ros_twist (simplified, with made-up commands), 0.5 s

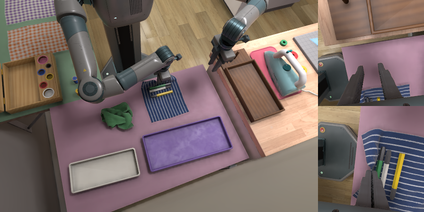R 419 74 49, -8 0 -100, 100 -3 -8, 2. L 489 335 174, 0 0 -100, 100 -2 0, 34. Base. Camera 896 -167 1019, -32 18 -93, 35 94 6

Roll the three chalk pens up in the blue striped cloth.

right_twist: {linear: {x: 0.125, y: -0.002, z: -0.032}, angular: {x: 0.01, y: 0.46, z: 0.00}}
right_gripper: {position: 0.000}
left_twist: {linear: {x: 0.000, y: 0.000, z: 0.000}, angular: {x: 0.00, y: 0.00, z: 0.00}}
left_gripper: {position: 0.034}
cmd_vel: {linear: {x: 0.000, y: 0.000}, angular: {z: 0.000}}
